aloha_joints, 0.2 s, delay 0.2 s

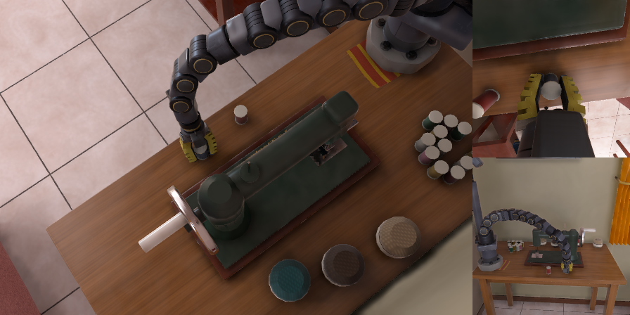R joints 3 28 21 8 15 23 -109, 489 -234 11, 17 26 -95, 84 -54 1, 25. Camera 693 37 941, -24 -20 -95, -56 83 -4
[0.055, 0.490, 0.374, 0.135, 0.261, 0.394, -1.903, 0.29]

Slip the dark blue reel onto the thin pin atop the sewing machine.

[0.040, 0.440, 0.386, 0.151, 0.147, 0.405, -1.843, 0.22]
